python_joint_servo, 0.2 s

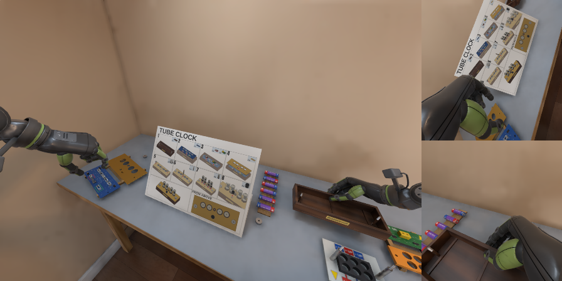R joints 68 66 -75 77 117 -43 11, 569 -339 873, -2 65 -76, 100 -5 -7, 2, tips 15 37 124, 20 55 125, 4 54 124, -12 53 122, -27 52 109. L joints 91 99 -65 114 107 -76 -34, 364 427 1042, 18 19 -97, -69 72 1, 25, tips 15 -19 124, 15 -75 125, 6 -43 74, -10 -40 66, -21 -39 59. Torso joints 348. Base. Camera 109 19 1340, 84 18 -52, 21 -98 0
right.servo_j([1.194, 1.152, -1.307, 1.336, 2.034, -0.758, 0.194])
right.gripper.move(0.002)
right.move_thumb(0.015, 0.037, 0.124)
right.move_index(0.020, 0.055, 0.125)
right.move_middle(0.004, 0.054, 0.124)
right.move_ring(-0.012, 0.053, 0.122)
right.move_little(-0.027, 0.052, 0.109)
left.servo_j([1.594, 1.732, -1.134, 1.991, 1.873, -1.320, -0.586])
left.gripper.move(0.025)
left.move_thumb(0.015, -0.019, 0.124)
left.move_index(0.015, -0.075, 0.125)
left.move_middle(0.006, -0.043, 0.074)
left.move_ring(-0.010, -0.040, 0.066)
left.move_little(-0.021, -0.039, 0.059)
torso.move(0.348)
base.move(0.000, 0.000, 0.000)

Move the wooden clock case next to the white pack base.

right.servo_j([1.145, 1.153, -1.289, 1.317, 2.060, -0.746, 0.143])
right.gripper.move(0.000)
right.move_thumb(0.019, 0.065, 0.111)
right.move_index(0.020, 0.040, 0.118)
right.move_middle(0.004, 0.048, 0.121)
right.move_ring(-0.012, 0.048, 0.120)
left.servo_j([1.595, 1.731, -1.133, 1.990, 1.873, -1.321, -0.586])
left.move_thumb(0.015, -0.018, 0.124)
left.move_middle(0.006, -0.043, 0.075)
left.move_ring(-0.009, -0.040, 0.066)
left.move_little(-0.021, -0.039, 0.060)
